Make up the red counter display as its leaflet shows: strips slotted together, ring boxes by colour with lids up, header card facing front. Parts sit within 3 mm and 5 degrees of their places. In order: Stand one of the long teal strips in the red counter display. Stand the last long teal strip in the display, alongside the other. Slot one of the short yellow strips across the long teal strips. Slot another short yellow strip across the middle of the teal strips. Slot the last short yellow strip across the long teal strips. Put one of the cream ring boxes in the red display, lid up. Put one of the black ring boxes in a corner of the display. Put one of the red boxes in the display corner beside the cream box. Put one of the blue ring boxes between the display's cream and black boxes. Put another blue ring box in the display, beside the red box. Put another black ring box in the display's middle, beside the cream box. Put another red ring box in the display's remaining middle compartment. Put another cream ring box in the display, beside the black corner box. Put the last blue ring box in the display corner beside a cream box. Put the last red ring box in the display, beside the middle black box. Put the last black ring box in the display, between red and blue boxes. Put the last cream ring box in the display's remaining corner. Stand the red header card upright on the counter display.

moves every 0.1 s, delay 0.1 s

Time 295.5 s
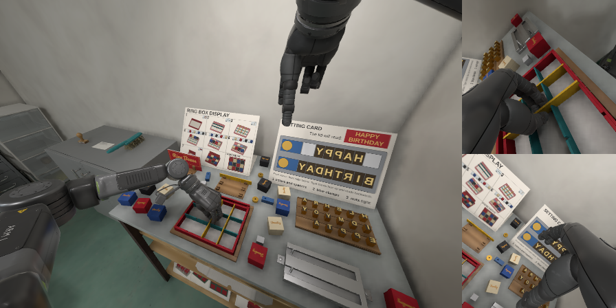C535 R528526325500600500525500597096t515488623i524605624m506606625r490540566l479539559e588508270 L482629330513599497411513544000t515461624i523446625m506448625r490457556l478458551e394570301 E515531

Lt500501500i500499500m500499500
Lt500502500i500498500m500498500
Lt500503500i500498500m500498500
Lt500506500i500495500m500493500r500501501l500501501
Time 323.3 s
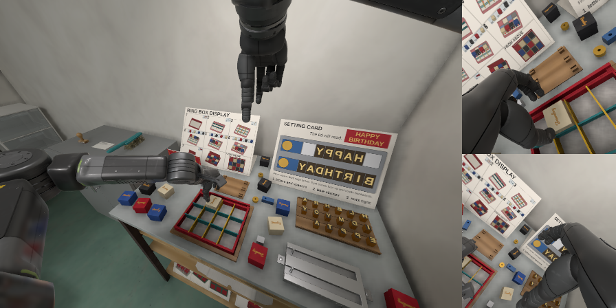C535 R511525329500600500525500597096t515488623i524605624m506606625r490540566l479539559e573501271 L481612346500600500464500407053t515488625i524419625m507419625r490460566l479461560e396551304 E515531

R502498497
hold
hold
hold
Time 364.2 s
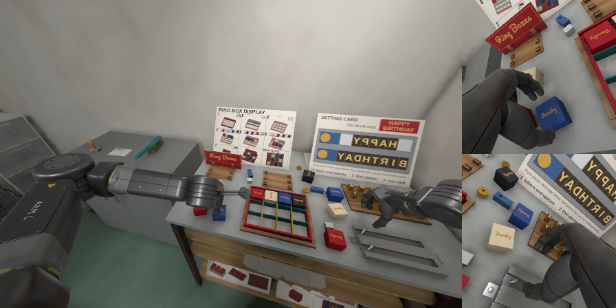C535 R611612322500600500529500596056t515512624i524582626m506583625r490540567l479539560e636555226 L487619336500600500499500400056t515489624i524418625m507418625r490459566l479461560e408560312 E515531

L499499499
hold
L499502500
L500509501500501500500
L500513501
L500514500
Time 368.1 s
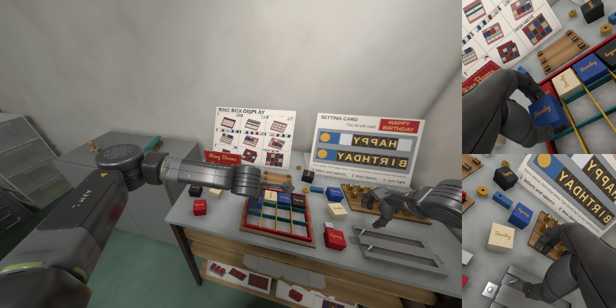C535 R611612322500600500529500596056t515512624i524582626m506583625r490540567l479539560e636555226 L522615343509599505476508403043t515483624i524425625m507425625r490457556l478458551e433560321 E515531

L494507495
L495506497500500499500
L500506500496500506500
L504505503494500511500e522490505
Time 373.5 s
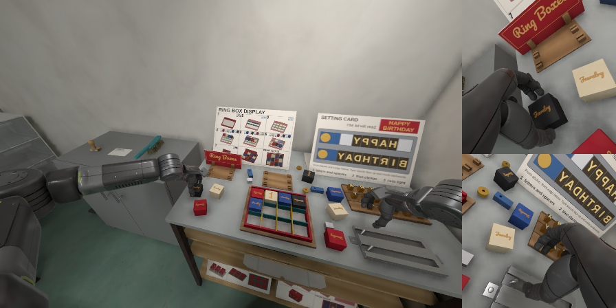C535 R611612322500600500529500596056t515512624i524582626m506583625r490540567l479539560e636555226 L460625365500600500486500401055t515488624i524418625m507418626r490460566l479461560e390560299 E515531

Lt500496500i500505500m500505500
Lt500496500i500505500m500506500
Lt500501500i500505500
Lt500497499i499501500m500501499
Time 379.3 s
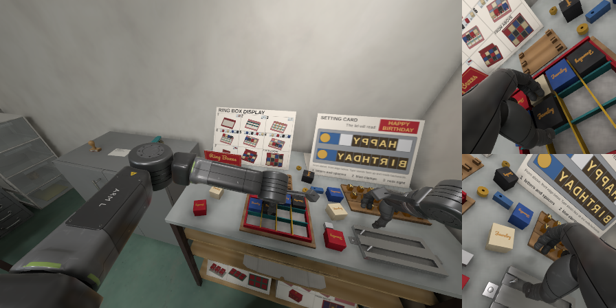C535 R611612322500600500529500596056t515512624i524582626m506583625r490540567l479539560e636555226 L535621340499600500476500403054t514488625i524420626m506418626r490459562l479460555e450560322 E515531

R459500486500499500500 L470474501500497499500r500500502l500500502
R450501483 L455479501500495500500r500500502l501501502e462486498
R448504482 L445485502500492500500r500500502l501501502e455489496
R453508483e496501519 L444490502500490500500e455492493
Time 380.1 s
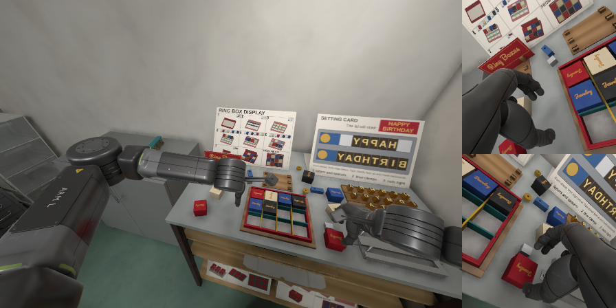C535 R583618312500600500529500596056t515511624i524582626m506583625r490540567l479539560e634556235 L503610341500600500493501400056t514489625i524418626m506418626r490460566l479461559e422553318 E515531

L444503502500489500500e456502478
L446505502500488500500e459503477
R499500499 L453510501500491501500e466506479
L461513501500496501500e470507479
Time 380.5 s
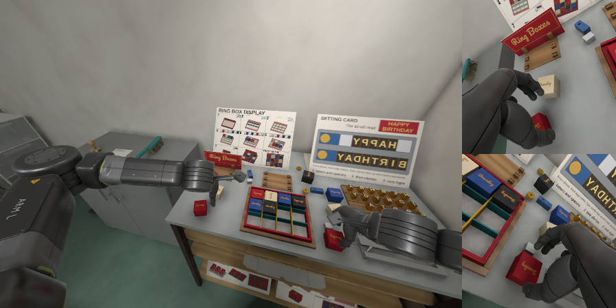C535 R582619311500600500528500596056t515511624i524582626m506583625r490540567l479539560e634557236 L478612342500600500510500401056t514489625i524418626m506418626r490460566l479461559e400555308 E515531

L474516501e479507484
L484517500
L493513499
hold
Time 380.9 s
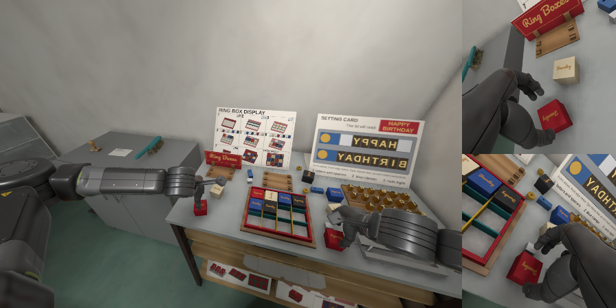C535 R582619311500600500528500596056t515511624i524582626m506583625r490540567l479539560e634557236 L468619342500600500512500401056t514489625i524418626m506418626r490460566l479461559e394558303 E515531

hold
R500499499
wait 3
R501500499 L501499500
hold
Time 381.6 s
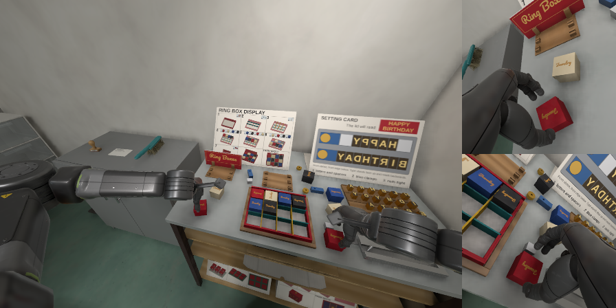C535 R582619311500600500528500596056t515511624i524582626m506583625r490540567l479539560e634557236 L468619342499600500512500401056t514489625i524418626m506418626r490460566l479461559e394558303 E515531

hold
L500499499
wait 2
R500505500
R500512501
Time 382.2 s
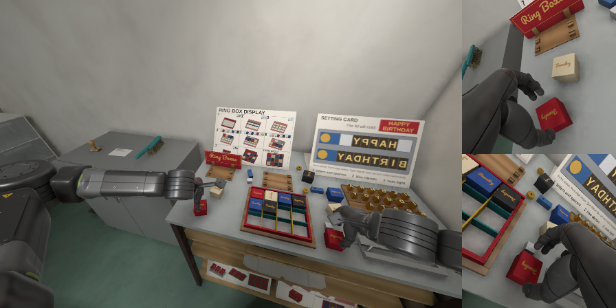C535 R583619311500600500528500596056t515511624i524582626m506583625r490540567l479539560e634557235 L468619343499600500512500401056t514489625i524418626m506418626r490460566l479461559e394558303 E515531

R500515500
R500512499
R500506499
L500499499
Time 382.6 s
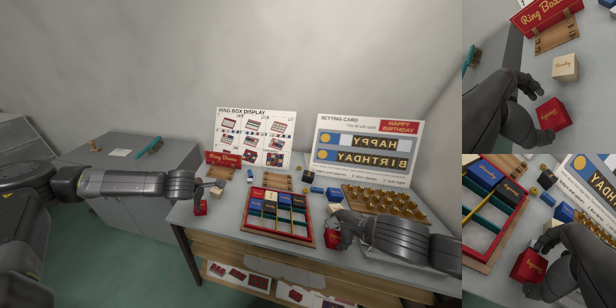C535 R583624312500600500528500596056t515511624i524582626m506583625r490540567l479539560e634559236 L468619343499600500512500401056t514489625i524418626m506418626r490460566l479461559e394558303 E515531

hold
Rt500503500i500498500m500497500
Rt500505500i500495500m500495500
Rt500505500
Rt500504500i500495500m500495500
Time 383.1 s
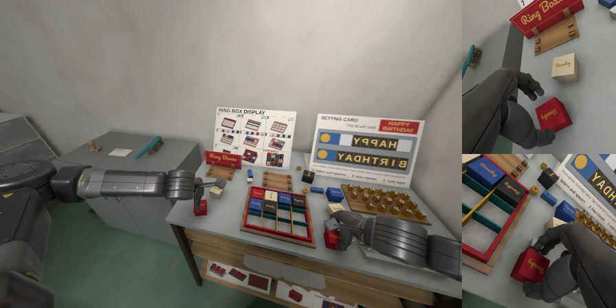C535 R583625312500600500528500596052t515514624i524580626m506580625r490540567l479539560e634559236 L468619343499600500512500401056t514489625i524418626m506418626r490460566l479461559e394558303 E515531

Rt500504500i500494500m500495500
Rt500499500m500495500
Rt500503500i500499500m500499500r500500499l500500499
Rt500509499i500498499m500499499r500500497l500500498
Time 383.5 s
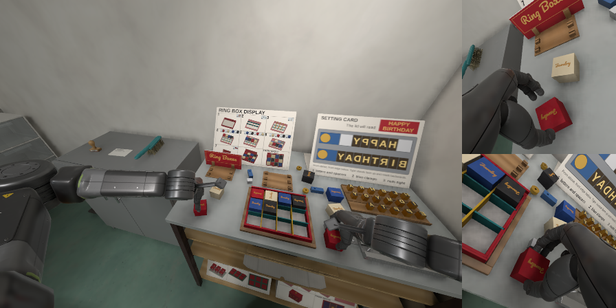C535 R583625312500600500528500596045t515515625i524575626m506575625r490540567l479539560e634559236 L468619343499600500512500401056t514489625i524418626m506418626r490460566l479461559e394558303 E515531

R500498499t501511498l501500497
R500488499t501511498i499495499m500496499r500500497
R499475500t501509499m500495499r500500497l501501497
R496462502m500494499r500500497
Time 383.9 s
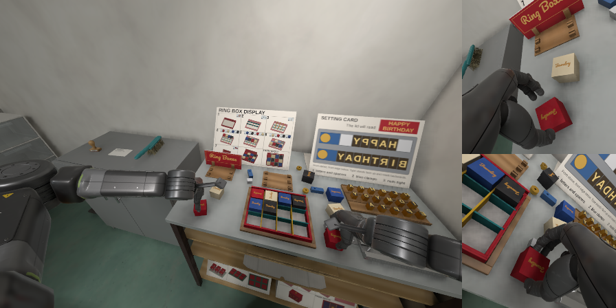C535 R583622312500600500529500596044t515518624i524576625m506577625r490540563l479539557e634558235 L468619343499600500512500401056t514489625i524418626m506418626r490460566l479461559e394558303 E515531

R491456506r500500497l500500498
R479463515r500500497l500500498
R468476523500499500500e484486541
R459487529499498500500m500496499r500501497l500501498e478489550
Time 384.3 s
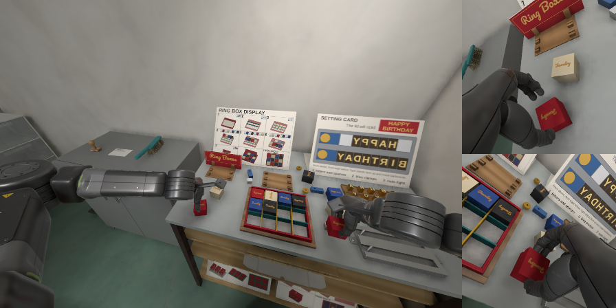C535 R579609315500600500528500596044t515517624i523576625m506575625r490540560l479540554e633553240 L468619343499600500512500401056t514489625i524418626m506418626r490460566l479461559e394558303 E515531

R458494530e474493550
R457498530500498500500e470496548
R459504529r499501499l500501499
R463507526501498500500
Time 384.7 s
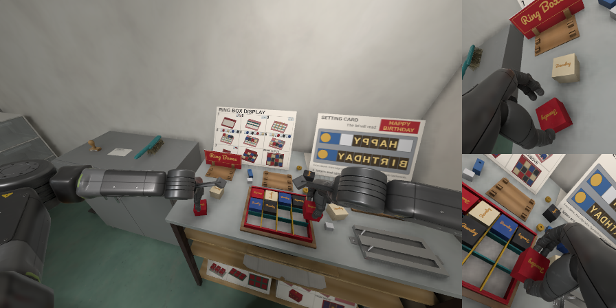C535 R562605326500600499526501597044t515517624i523576625m506575625r490541557l479541552e623550259 L468619342499600500512500401056t514489625i524418626m506418626r490460566l479461559e394558303 E515531

R469512521
R480515514r500501499l500500499
R490517507
R497511502
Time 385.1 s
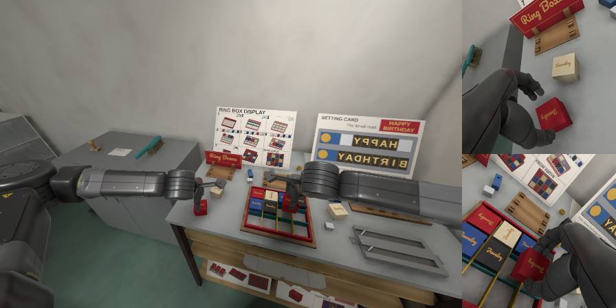C535 R550610335500600499524501597044t515517624i523576625m506575625r490542556l478542551e613552271 L468619342499600500512500401056t514489625i524418626m506418626r490460566l479461559e395558302 E515531

hold
hold
hold
R500499499
R500500499501500501500
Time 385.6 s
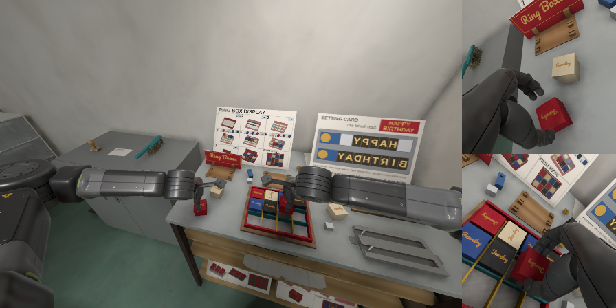C535 R549613336500600500524500597044t515517624i523576625m506575625r490542556l478542551e611554273 L468619342500600500512500401056t514489625i524418626m506418626r490460566l479461559e394558303 E515531

R502503497506500503500
R504507496511501506500
R504509494513501508500
R504509493512500507500
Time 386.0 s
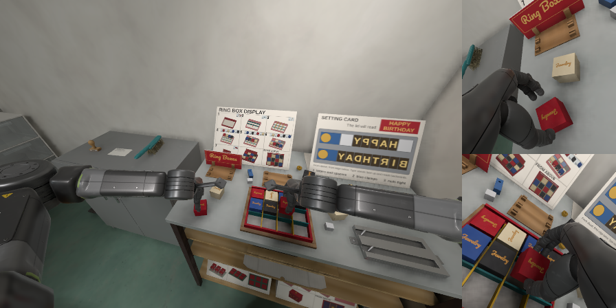C535 R549615336495599510525492596044t515517624i523576625m506575625r490542556l478542551e614556270 L468619342500600500512500401056t514489625i524418626m506418626r490460566l479461559e395558302 E515531

R503508493
R503507494500500500500
R500505500493500497500
R497504505489500494500
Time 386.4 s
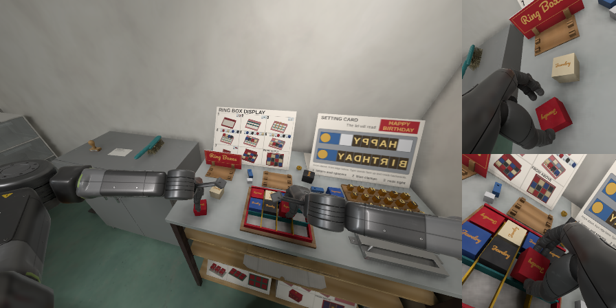C535 R550619334491598516526487596044t516517624i523576625m506575625r490542556l478542551e618561266 L468619342499600500512500401056t514489625i524418626m506418626r490460566l479461559e394558303 E515531

R495503507488500493500
R496503505490500494500t500507499i500496499m500497499r500501500
R498501502494500496500t500502500i500499500m500499500r500501500
Rt500499500i500501500m500501500r500499500
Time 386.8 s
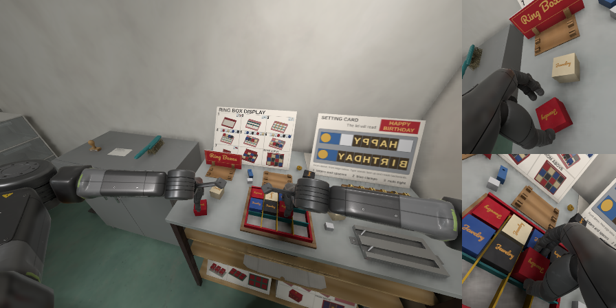C535 R549621336499600501525500597044t516517624i524576625m507576625r490543556l478542551e612558272 L468619342500600500512500401056t514489625i524418626m506418626r490460566l479461559e395558302 E515531

Rt500499500i500502500m500501500r500499500
Rt500498500i500502500m500502500
Rt500498500i500503500m500503500
Rt500497500i500503500m500503500
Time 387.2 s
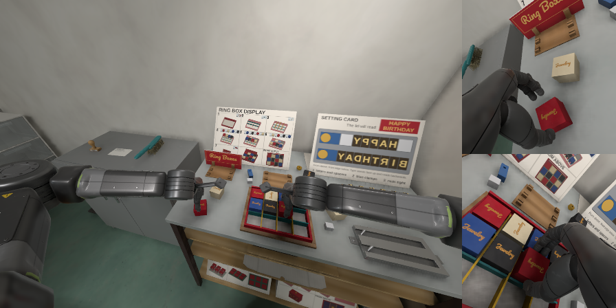C535 R549621336500600500525500597048t515515624i524578625m507578625r490542556l478542551e611558273 L468619342499600500512500401056t514489625i524418626m506418626r490460566l479461559e394558303 E515531

Rm500503500r500499502l500499501
Rt500499500r500499506l501498505
Ri500501500r500499505l501499504
R502497499l501498504
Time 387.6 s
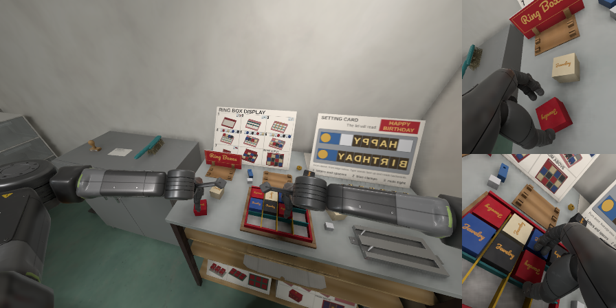C535 R549621336500600500525500597053t515512624i524580625m507581625r490541560l478540554e611558273 L468619342500600500512500401056t514489625i524418626m506418626r490460566l479461559e394558303 E515531

R507487499r500500502l500499504
R515477499500499500500t500499500i500502500m500501500r500500502
R531476499500495500500r500500502l500501503
R547481499500491500500i500501500r500500502l501500502
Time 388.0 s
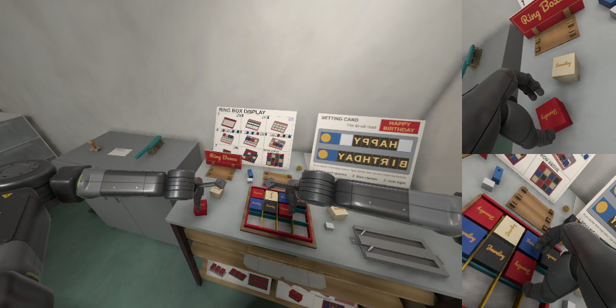C535 R553615336500600500524500597055t515512624i524582625m507581625r490541563l478539558e613556271 L468619342500600500512500401056t514489625i524418626m506418626r490460566l479461559e395558302 E515531

R557488499500488500500r500500502
R559493499500488500500r500500502
R558499500500488500500
R557502500501487500500e519500464
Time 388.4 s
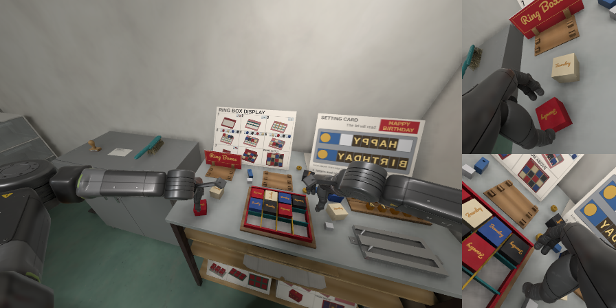C535 R575611336500600500508500600056t515512624i524582625m507582625r490540565l479539560e625553256 L468619342499600500512500401056t514489625i524418626m506418626r490460566l479461559e394558303 E515531

R552507499501488500500
R545510499501491500500
R531515499500495500500
R519517499
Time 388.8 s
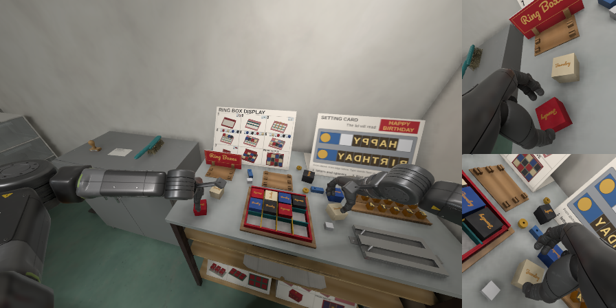C535 R595615337500600500494500600056t515512624i524582625m507582625r490540566l479539560e631554243 L468619342499600500512500401056t514489625i524418626m506418626r490460566l479461559e394558303 E515531

R507512499
R502504499
hold
hold
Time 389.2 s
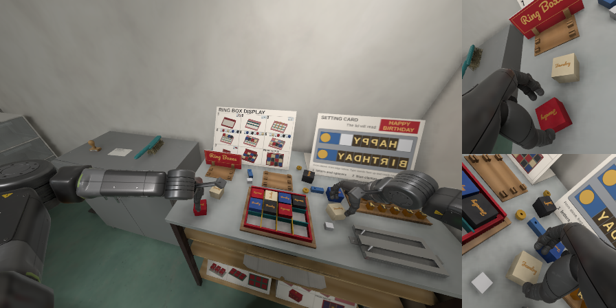C535 R598619337500600500493500600056t515512624i524582625m507582625r490540566l479539560e632556242 L468619342499600500512500401056t514489625i524418626m506418626r490460566l479461559e394558303 E515531

hold
R500505501
R500512502500499500500
R500515501
R500512500
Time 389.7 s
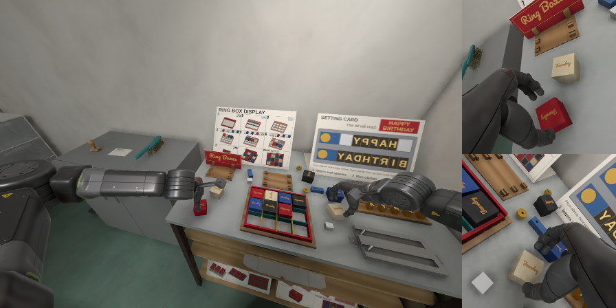C535 R598622337500600500492500600056t515512624i524582625m507582625r490540566l479539560e632558243 L468619342499600500512500401056t514489625i524418626m506418626r490460566l479461559e394558303 E515531

hold
R499501499
hold
R499499499t500503500i500497500m500497500
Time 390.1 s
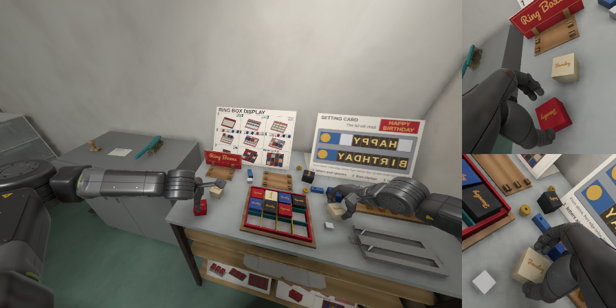C535 R598625337500600500492500600056t515512624i524582625m507582625r490540566l479539560e632559243 L468619342499600500512500401056t514489625i524418626m506418626r490460566l479461559e394558303 E515531

Rt500505500i500495500m500495500
Ri500495500
Rt500504500i500495500m500495500
Rt500504500i500495500m500495500
Rt500499500i500498500m499500500
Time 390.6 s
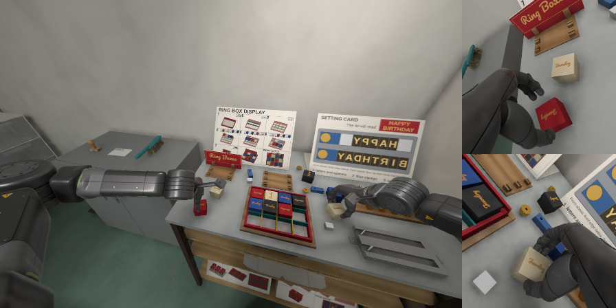C535 R598625337500600500492500600047t515516625i524577625m507577625r490540566l479539560e632559243 L468619342499600500512500401056t514489625i524418626m506418626r490460566l479461559e394558303 E515531

Rt500504500m500499500l500500499
Rt500509499i500498500m500497499r500500497l500500498
R500496499t500510499l501500497
R500485499t500510499i499495500m500495499r500500497
R499471499i499494499m500494499r500500497l501501497
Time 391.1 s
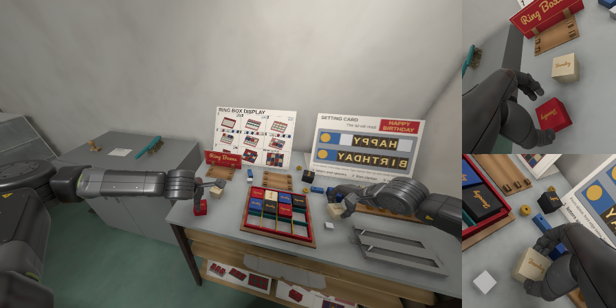C535 R598625337500600500492500600044t515517625i524576626m507576625r490540564l479539558e632558243 L468619342499600500512500401056t514489625i524418626m506418626r490460566l479461559e394558303 E515531

R492459499t501509499r500500497
R483455497500501500500r500500497l500500498e499480501
R468465496500507500500r500500497l500500498
R455479495499514500500
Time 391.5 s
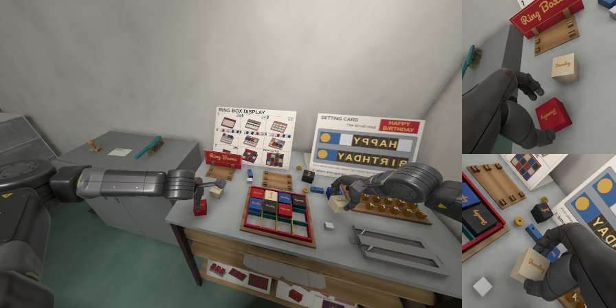C535 R595611337500600500493500600044t515517625i523575625m507575625r490540560l479539555e632553242 L468619342499600500512500401056t514489625i524418626m506418626r490460566l479461559e394558303 E515531

R446494494499517500500r500501497l500501498
R445499494500517500500
R448504493500515500500
R457509494500512500500r499501499l500501499
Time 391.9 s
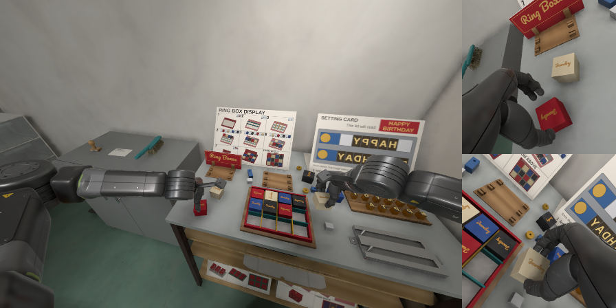C535 R576606335500600500514500599044t515517625i523575625m507575625r491541557l479540552e627550253 L468619343499600500512500401056t514489625i524418626m506418626r490460566l479461559e394558303 E515531

R471515495500507500500
R483518497
R493512498
hold
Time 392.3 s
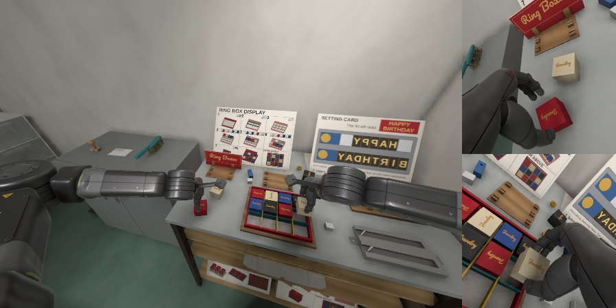C535 R563612333500600500525500597044t515517625i523575625m507575625r490542556l478541552e621552262 L468619342499600500512500401056t514489625i524418626m506418626r490460566l479461559e395558303 E515531

hold
R500499499
hold
R501502498503500502500
R502507496509501505500
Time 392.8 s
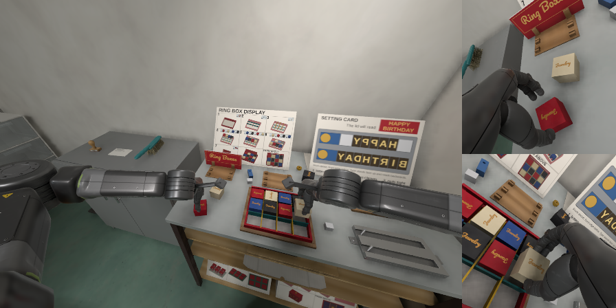C535 R562613333500600500525500597044t515517625i523575625m507575625r490542556l478541552e620553263 L468619342499600500512500401056t514489625i524418626m506418626r490460566l479461559e394558303 E515531

R503510494513501508500
R504510493513500508500
R504508493509500505500
R503507494503500502500
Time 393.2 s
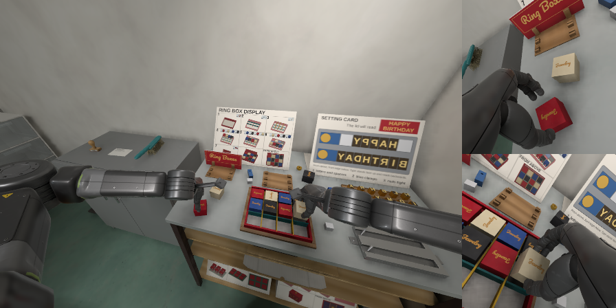C535 R562617332491599514526488596044t515517625i523575625m507575625r490542556l478541552e625558257 L468619342499600500512500401056t514489625i524418626m506418626r490460566l479461559e394558303 E515531

R501506498497500498500
R498505503491500495500
R495504506488500493500
R495503506488500493500e485487523
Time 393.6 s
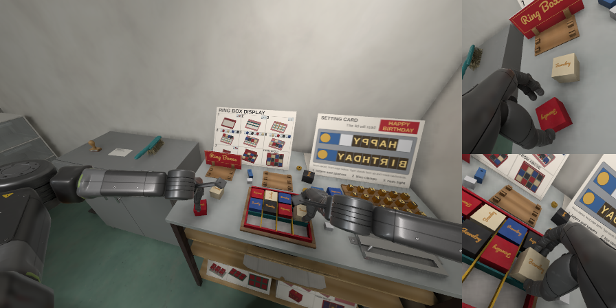C535 R563620331493599512526490596044t515517625i523575625m507575625r490542556l478541552e624559257 L468619343499600500512500401056t514489625i524418626m506418626r490460566l479461559e394558303 E515531

R497502504492500495500t500505500i500498500m500498500
Rt501500500i500499500m500500501
Rt500499500i500501500m500501500
R501498498500500500500t500499500i500502500m500502500
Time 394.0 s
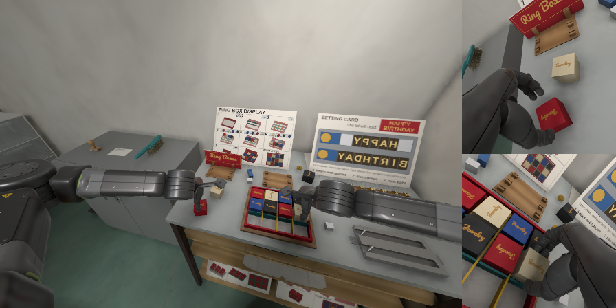C535 R562621333500600500525500597045t515516625i524575626m507575626r490542556l478541552e620556263 L468619342499600500512500401056t514489625i524418626m506418626r490460566l479461559e395558302 E515531

Rt500498500i500503500m500503499
Rt500497500i500503500m500503500
Ri500504500m500504500r500500501l500500501
Rr500499504
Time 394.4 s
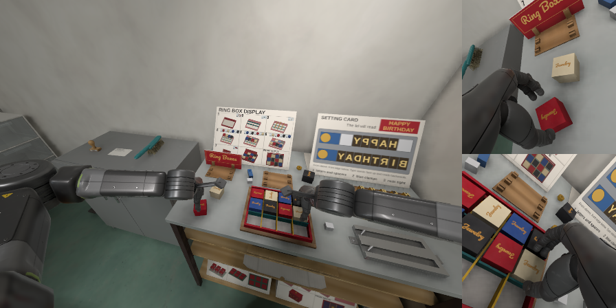C535 R562621333500600500525500597051t516513625i524579626m507579626r490542556l478541552e620556264 L468619342499600500512500401056t514489625i524418626m506418626r490460566l479461559e394558303 E515531

Rl500498505
Rt499500500r500499507l500499503
R503493501
R509482504r500500504l501500502
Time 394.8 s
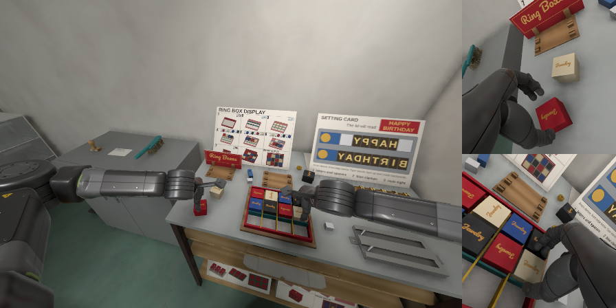C535 R562621333500600500525500597055t515512625i524581626m507581626r490541561l478540555e620556264 L468619342499600500512500401056t514489625i524418626m506418626r490460566l479461559e394558303 E515531

R521475510t500499500i500501500m500501500r500500502
R537477518500499500500
R548485524r500500501l500500502
R553491527500499500500
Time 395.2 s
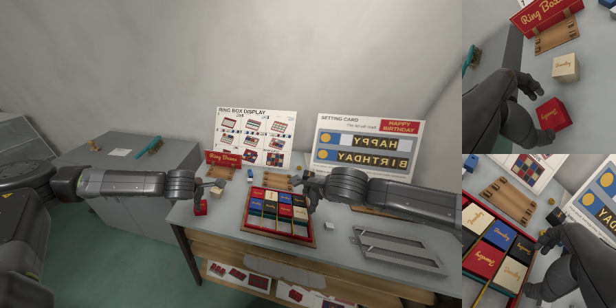C535 R570613337500600500525500597056t515511625i524582626m507582626r490540565l479540557e623552260 L468619342500600500512500401056t514489625i524418626m506418626r490460566l479461559e395558303 E515531

R553497527
R553500527501499500500l500500501
R550504525501499500500
R545508522
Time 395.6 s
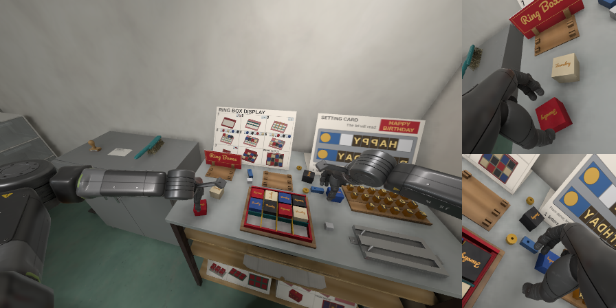C535 R591612348499600499524501597056t515511625i524582626m507582626r490540566l478540559e625552256 L468619342499600500512500401056t514489625i524418626m506418626r490460566l479461559e394558303 E515531

R535513517
R523517511
R512515505
R504508501
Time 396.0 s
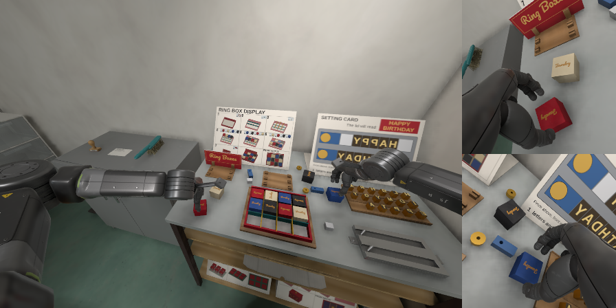C535 R606617356499600500523501597056t515511625i524582626m507582626r490540566l478540559e624556257 L468619342499600500512500401056t514489625i524418626m506418626r490460566l479461559e394558302 E515531

hold
hold
hold
hold
R501504501500498499500
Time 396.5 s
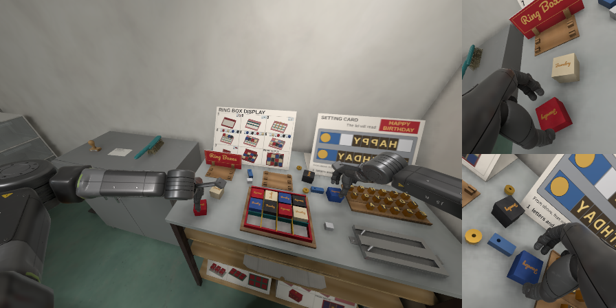C535 R607619357500600500523500597056t515511625i524582626m507582626r490540566l478540559e624557258 L468619342499600500512500401056t514489625i524418626m506418626r490460566l479461559e394558303 E515531

R501510502500497499500
R501514501
R500512500500499500500
R500506499
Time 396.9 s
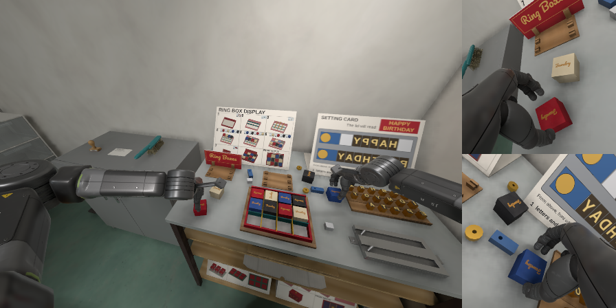C535 R607624357500600500520500598056t515511625i524582626m507582626r490540566l478540559e623559258 L468619342499600500512500401056t514489625i524418626m506418626r490460566l479461559e394558302 E515531

hold
hold
Rt500502500i500497500m500497500
Rt500504500i500495500m500494500
Ri500495500
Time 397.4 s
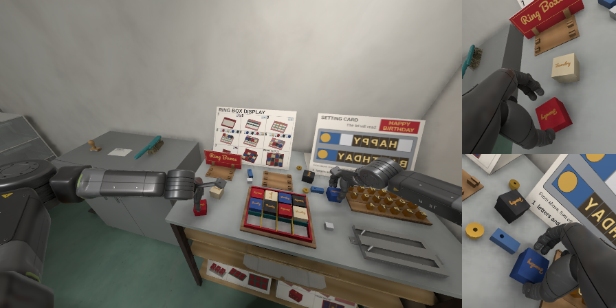C535 R607625357500600500520500598055t515511625i524581626m507582626r490540566l478540559e623559259 L468619342499600500512500401056t514489625i524418626m506418626r490460566l479461559e394558303 E515531

Rt500504500i500495500m500494500
Rt500504500i500495500m500494500
Rt500500499i500494500m500499500
Rt500502499i500499500m499498499
